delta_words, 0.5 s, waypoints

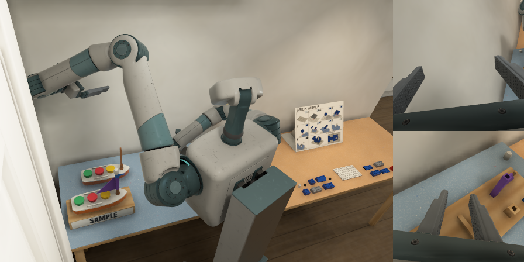R 66 1222 1331, 27 66 70, 93 0 -36, 39. L -337 677 1122, 49 27 83, 72 41 -56, 128. Camera 1317, 7 63 77, 99 -11 0

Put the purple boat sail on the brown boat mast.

R right 81 down 7 away 21 cw 37 L right 0
